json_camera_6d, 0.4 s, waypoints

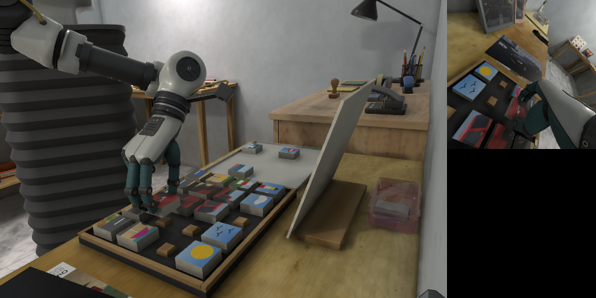R -107 83 532, 5 95 30, -54 28 -79, 40, tips 15 19 124, 24 74 126, 6 75 125, -10 43 56, -22 42 51. Base. Camera 292, -5 -95 -29
{"arm": {"position": [-0.107, 0.083, 0.532], "rotation": [0.841, 0.119, -0.528, -0.539, 0.278, -0.795], "gripper": 0.040, "thumb": [0.015, 0.019, 0.124], "index": [0.024, 0.074, 0.126], "middle": [0.006, 0.075, 0.125], "ring": [-0.010, 0.043, 0.056], "little": [-0.022, 0.042, 0.051]}, "base": [0.000, 0.000, 0.000]}

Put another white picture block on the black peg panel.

{"arm": {"position": [-0.105, 0.096, 0.538], "rotation": [0.842, 0.119, -0.527, -0.537, 0.279, -0.796], "gripper": 0.025, "thumb": [0.017, 0.050, 0.115], "index": [0.022, 0.058, 0.122], "middle": [0.006, 0.059, 0.120], "ring": [-0.010, 0.042, 0.056], "little": [-0.022, 0.042, 0.051]}, "base": [0.000, 0.000, 0.000]}
